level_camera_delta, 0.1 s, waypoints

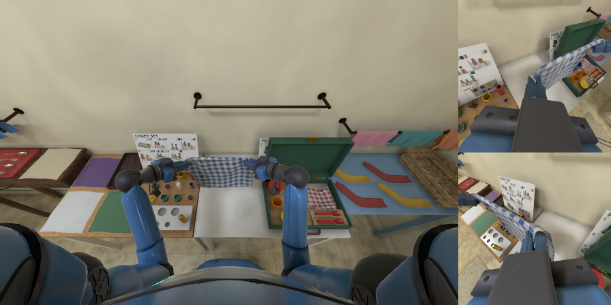R 81 551 380, -61 51 61, 73 5 68, 8. L -189 551 373, 57 52 63, 76 -4 -65, 2. Base. Head 0 50. Camera 982, 0 78 62, 100 0 0

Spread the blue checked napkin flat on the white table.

R511530548483505497496 L509527550484499502499 B500501500 E499500
